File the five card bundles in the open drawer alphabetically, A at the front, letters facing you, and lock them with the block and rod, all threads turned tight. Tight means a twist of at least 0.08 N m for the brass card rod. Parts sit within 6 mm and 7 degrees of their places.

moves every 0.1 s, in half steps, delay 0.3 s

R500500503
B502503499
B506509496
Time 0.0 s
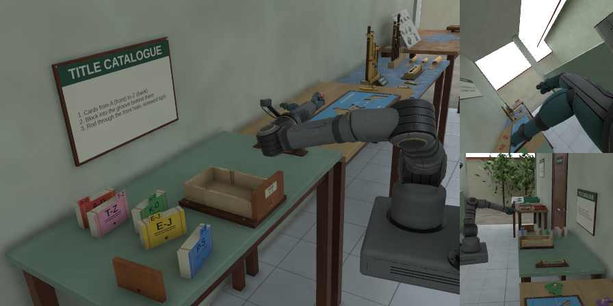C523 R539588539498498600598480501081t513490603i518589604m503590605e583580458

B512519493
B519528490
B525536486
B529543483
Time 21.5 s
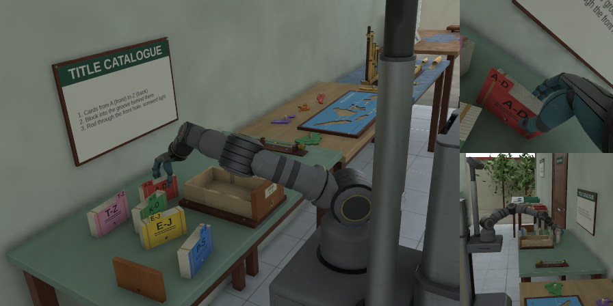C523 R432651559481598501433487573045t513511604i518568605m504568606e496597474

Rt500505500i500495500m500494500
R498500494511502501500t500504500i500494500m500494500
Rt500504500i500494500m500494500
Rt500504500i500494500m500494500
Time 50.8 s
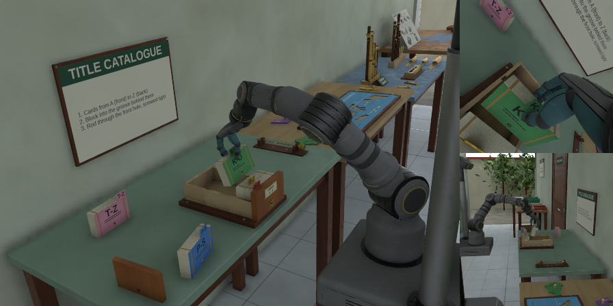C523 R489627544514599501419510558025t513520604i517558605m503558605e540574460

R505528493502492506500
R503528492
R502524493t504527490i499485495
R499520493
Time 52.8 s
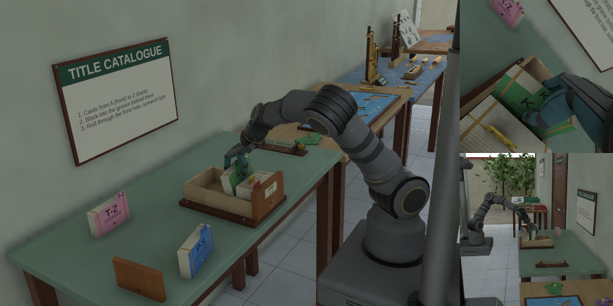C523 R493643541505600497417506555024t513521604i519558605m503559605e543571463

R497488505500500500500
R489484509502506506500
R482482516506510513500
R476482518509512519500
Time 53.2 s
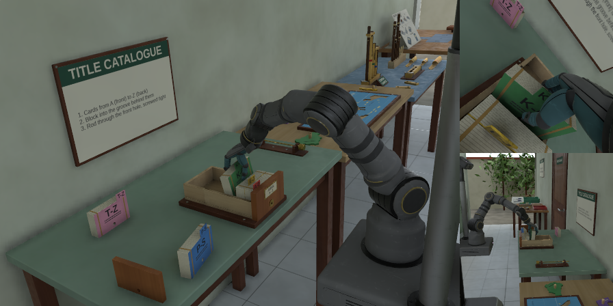C523 R493644541505600497417506555024t513521604i519558605m503558605e543571463

R477488517509512519500
hold
R492496507504506507500
hold
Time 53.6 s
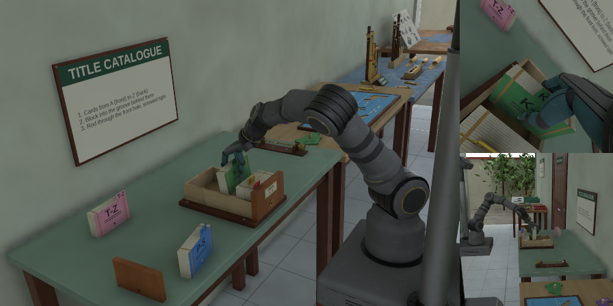C523 R490642543500600499419501558024t513521604i519557604m503558605e543571463

hold
hold
hold
R500500503500498500500
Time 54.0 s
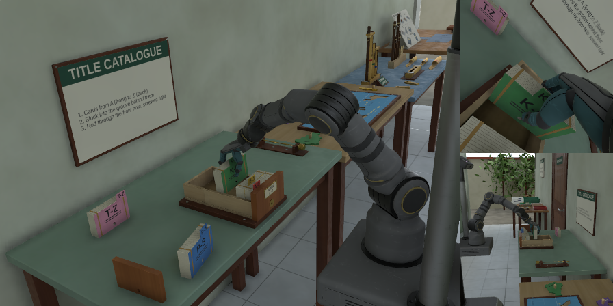C523 R488641545495600502421495561024t513521604i519557604m503558605e544571463

R500504503498496501500
R500508506497496503500
R500512506495496504500
R501514504495496507500
R503514503495496507500
R504512505495498507500
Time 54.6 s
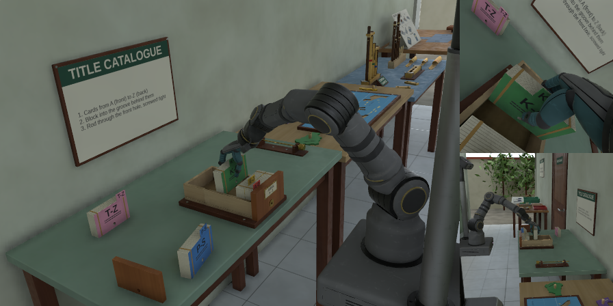C523 R488642545494600501420495560024t513521604i519557604m503558605e544571464

R504512505495500507500
R503512503494500505500
R503512503494500505500
R503514503
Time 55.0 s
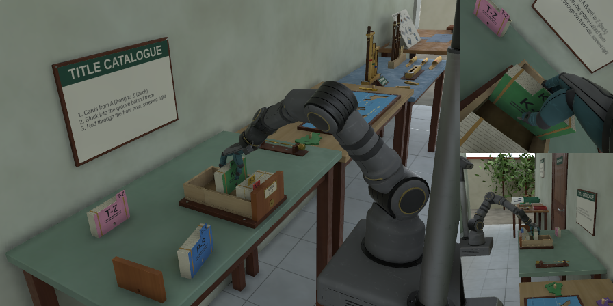C523 R488644545491600499419493559024t513521604i519557604m503558605e544570466

R503514503
R503514503
R501514502
R501514502
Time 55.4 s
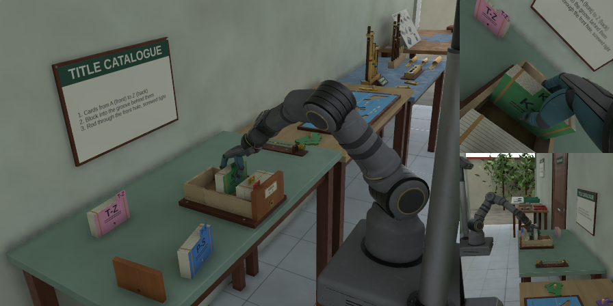C523 R488646545488599496419493559024t513521604i519557604m503558605e544571468

R501512502
R501512502
R501514502
R500514500
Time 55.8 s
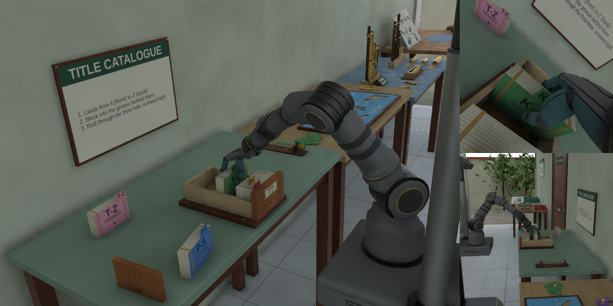C523 R488648546488599495419493559024t513521604i519557604m503558605e543571469

R500514500
R500510500
hold
hold
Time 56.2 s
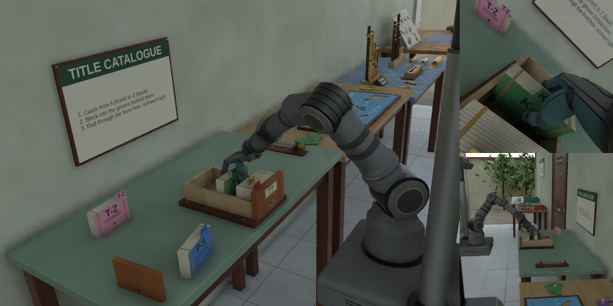C523 R488651546488599495420493559024t513521604i519557604m503558605e542572469

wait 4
R500500500
hold
hold
R500502500t501514496i499492498m501495498
Rt500499500i500499500m500499500
Ri500501500m500501500
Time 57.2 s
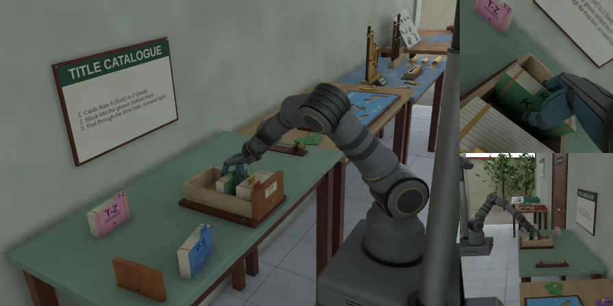C523 R488652546488599495420493559024t513521604i519557604m503558605e541572470

Rt500499500i500502500m500502500
Rt500499500i500502500m500503500
Rt500498500i500503500m500503500
Rt500494500i500506500m500505500
Rt500495500i499505500m500503500
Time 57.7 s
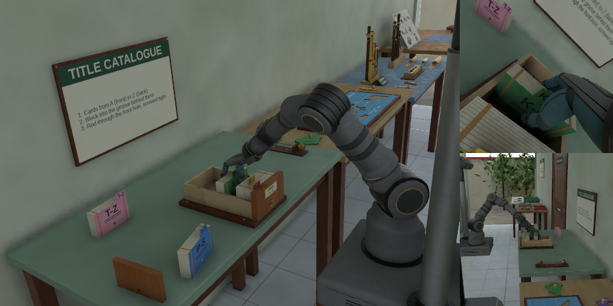C523 R488653545488599495420493559029t513518604i519560605m503560605e541572470

Rt500497500i499502501
hold
R500494500504500502500
R502486499510500505500
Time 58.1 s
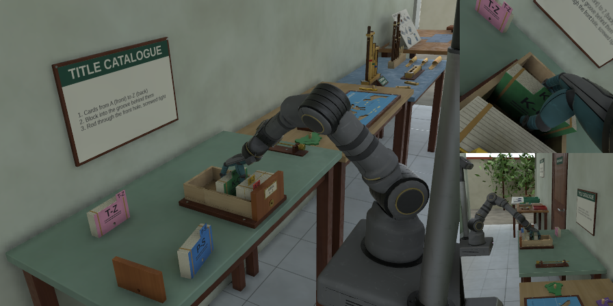C523 R488653545488599495420493559039t513514604i518565605m503564605e541572470

R502476496517500507500
R502468493522500507500
R503468492524500506500t500506500i500494500m501495500
R502472493520500504500
R505480496514500504500i500493500m500495500
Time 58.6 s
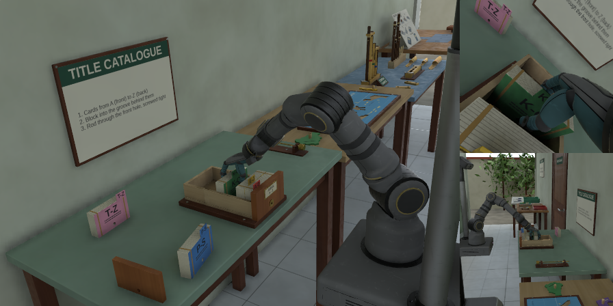C523 R488651545486599499420489559038t513514604i518564606m503564605e543571469

R502488499t499504500i500498500m500495500
Rt499499500m500495500
Rt499500500i500498499m500499500
Rt501511497i499490497m500497498
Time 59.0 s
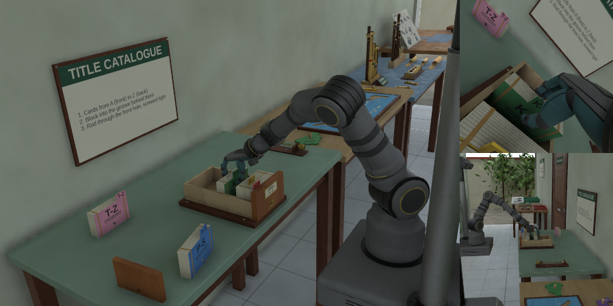C523 R488646544483598510420480557029t513518604i518559606m504560605e548567466

Rt502523493i499484495m500494497
Rt503530489i499481493m500491496
Rt503528490
Ri500481493
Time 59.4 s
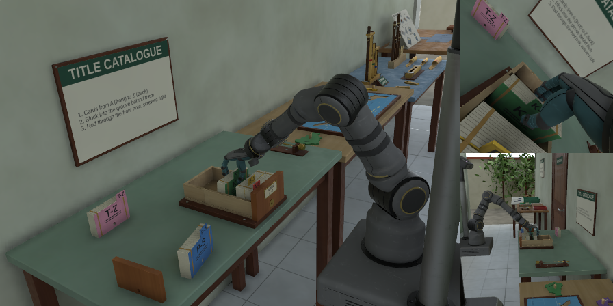C523 R488646544483598512420479556028t513517605i518557605m503558606e549567465

R500496500498500494500
R500494500491500487500
R503492500483498477500
R506494498478498469500
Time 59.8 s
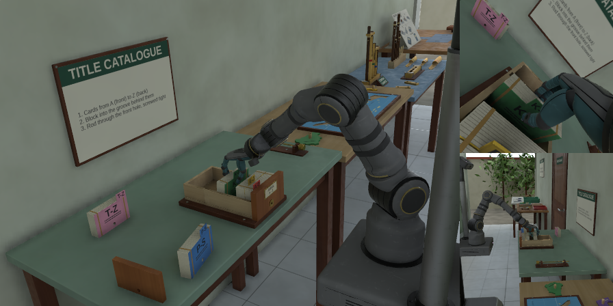C523 R488646544482598512420479556024t513520604i517557605m503557605e549567465

R510496497476500466500
R512500495477502464500
R515502493480502470500
R516504491485502479500
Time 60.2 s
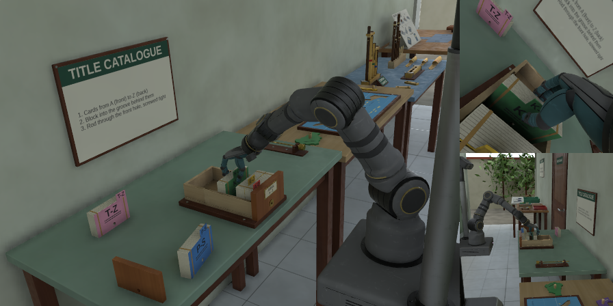C523 R489645544489599507418487557024t513520604i519556605m503557605e546569465

R515504493
hold
R506500498
hold
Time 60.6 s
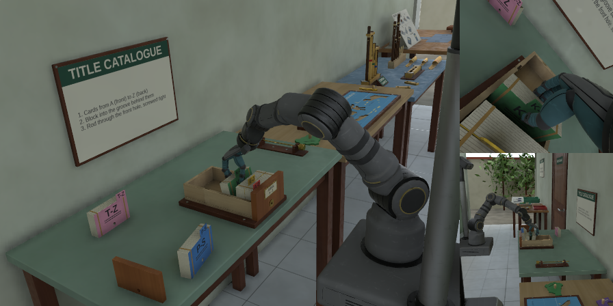C523 R491645542508599494418510557024t513520604i519556605m503557605e540573464

hold
hold
Rt502521494i498486496m500494498
R498500501t501507499i499495499m500498500
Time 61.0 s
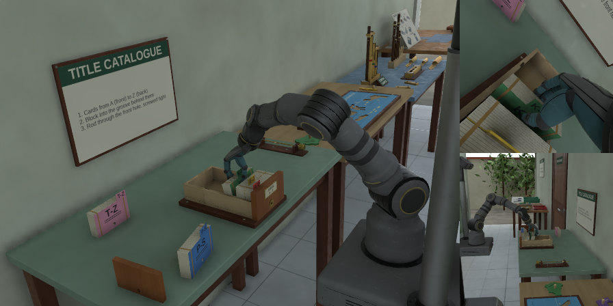C523 R492646542510599492419513557024t513520604i519556605m503557605e540574464

R497500503t500499500i500501500m500501500
R495498504500500497500t500499500i501501500m500501500
R495494504494500490500t500499500i501502500m500502500
R495490504489500481500t500499500i501502500m500503500
R495484504481500472500t500495500i500506500m500506500
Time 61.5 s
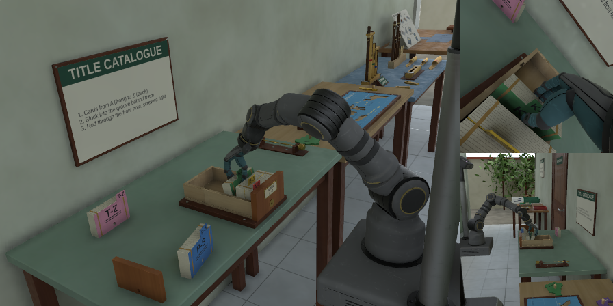C523 R492646542510599492419513557027t513518605i518557605m503558605e540574464

R498482501476500466500
R504482499477502467500t500497500i499504500
R512486492481502472500
R519490489489502481500t500501500
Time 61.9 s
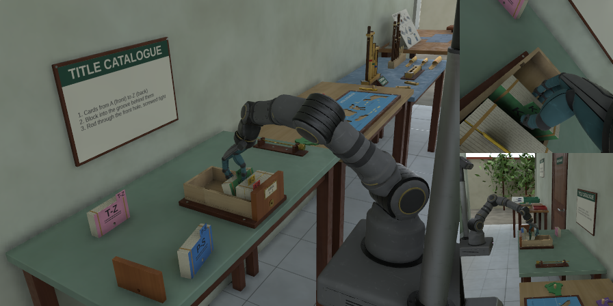C523 R492645542516598489420520556031t513517605i519559605m503560605e537577466

R524492485494500490500
R518482490499500498500
R507468496502500506500
R498456501510500515500
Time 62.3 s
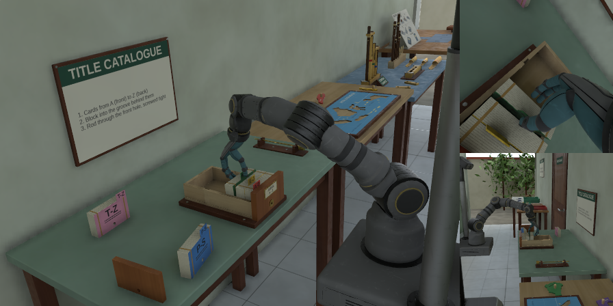C523 R493642541532592478425539554039t513513605i518564605m503565605e533581470

R497450503519500526500i499500500
R500448500524500534500
R503448500527500537500
R504456499524500534500
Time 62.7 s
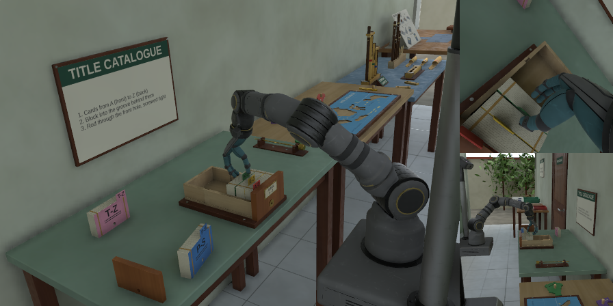C523 R495638539532592478425539554038t513514605i518564605m503565605e535578468

R506466500519500528500
R503480500513500518500
hold
hold
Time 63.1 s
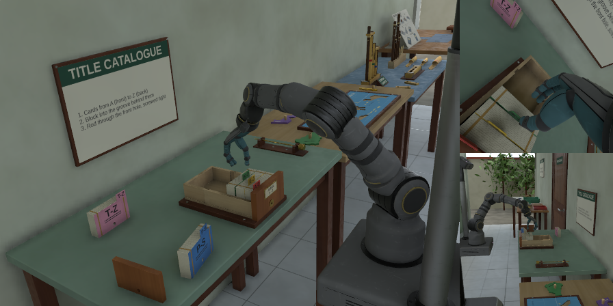C523 R494630540514599491420517557038t513514605i517564605m503565605e543571461

hold
hold
hold
Re518488511
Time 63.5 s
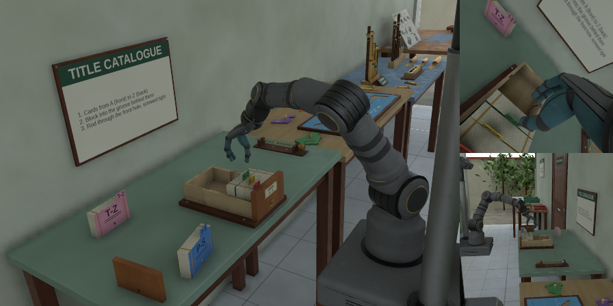C523 R494628540506600496419507558038t513514605i517564605m503565605e548568459

Re531478521
Re543472529
R499494498500500503500t500497500i500503500m500503500e548472528
R494476484500498513500e561470516
R488458471501496523500e578468504
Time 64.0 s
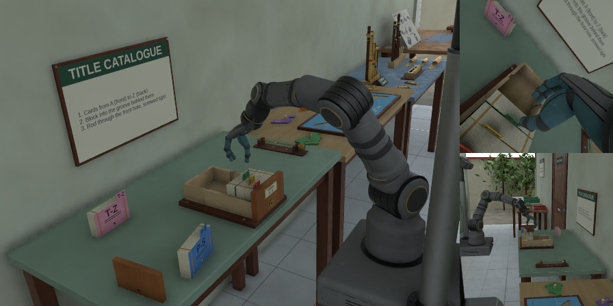C523 R494628540506600496419507558038t513514605i517564605m503565605e550567460

R483444456502496530500t500499500e592468500
R481442450500496534500e590472497
R479444445497496537500
R475444437491496539500
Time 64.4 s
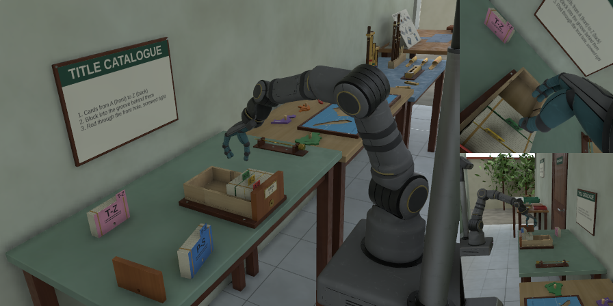C523 R493624537499600497418501557044t513511605i517567605m503567605e559562463

R468448430484494540500
R466460427473496536500
R460486426465496527500
R453520421460496508500
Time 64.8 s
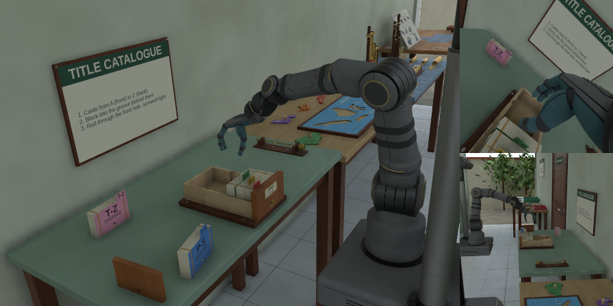C523 R489615528480598495418486556044t513511605i517567605m503568605e570559460

R448548415464496492500e500496537
R447562414473496478500e491498542
R448562412486496472500e480502525
R453554411505496472500e467508486
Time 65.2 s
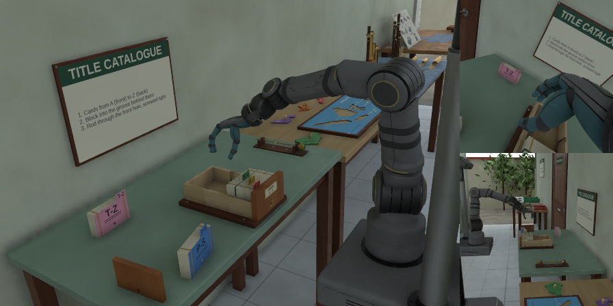C523 R482614515468592478419485557044t513511605i517567605m503568605e573558458

R456546406522494473500e459518440
R460538402535492483500
R463528402542490493500
R469518408543488507500
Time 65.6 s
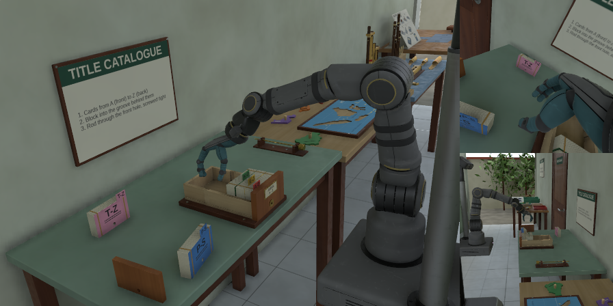C523 R475623501482594472417500556044t513511605i517567605m503568605e571559462

R474510414544488517500
R477512422541486523500
R480520428538486526500
R486534444530488522500
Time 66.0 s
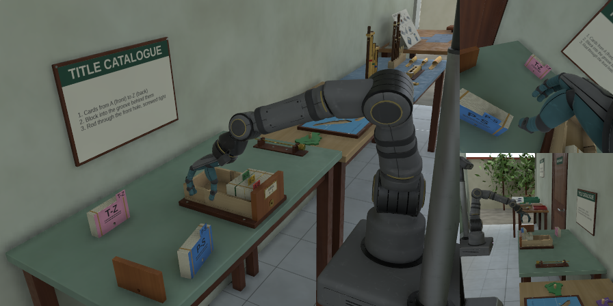C523 R469628487486599492414492551044t513511605i517567605m503568605e567562448

R491544462520492517500
R496538480
hold
hold
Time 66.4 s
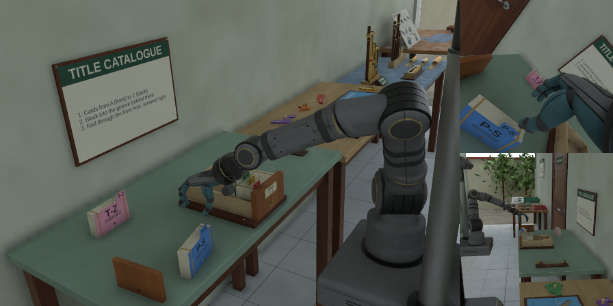C523 R465631476474596510413472541044t513511605i517567605m503568605e570566438

hold
hold
R500500503
R500504503
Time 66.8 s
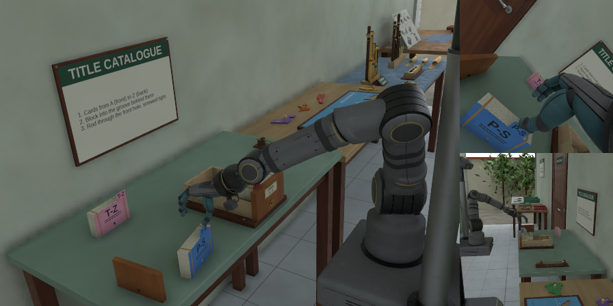C523 R465635474471595513414468539044t513511605i517567605m503568605e569566437

R499524498500498500500
R496548493
R495564491500496500500
R498568494t500503500i500498500m500498500
R499564498t500505500i500495500m500495500
R500558500t500505500
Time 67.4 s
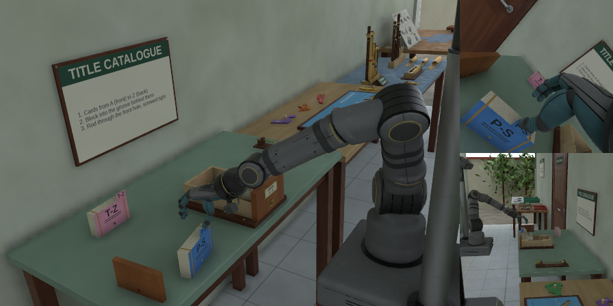C523 R465638474471595512413468539044t513511605i517567605m503568605e568566437

R500542500t500505500i500495500m500495500
Rt500504500i500495500m500495500
Rt500504500i500495500m500495500
R501502502500500500500t500504500i500495500m500495500
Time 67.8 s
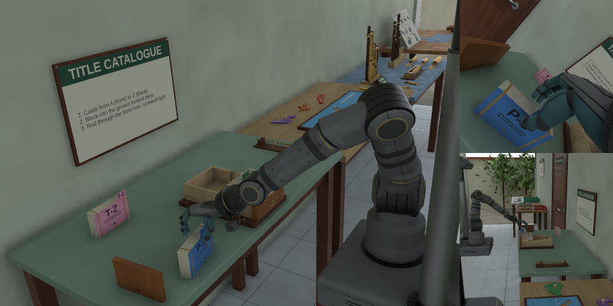C523 R464649473471595512413468537037t513515605i517563605m503564605e562567441

Rt500503499i500498499m500499499
Rt501514497i500491498m501496499
Rt502524492i500485495m501493497
R500500503t503528490i500483494m500491497
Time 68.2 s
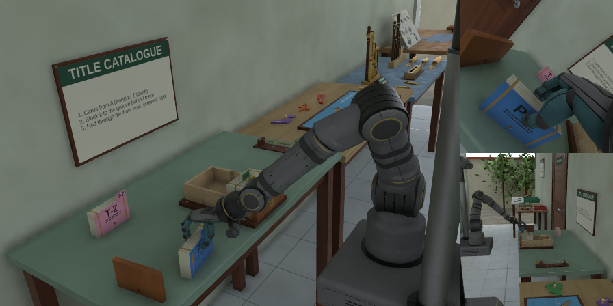C523 R464652473470595512413468537029t513518605i517559606m503559605e560567441

Rt503528490i499482494m500490497
Ri499482494
R500496503
R500472503
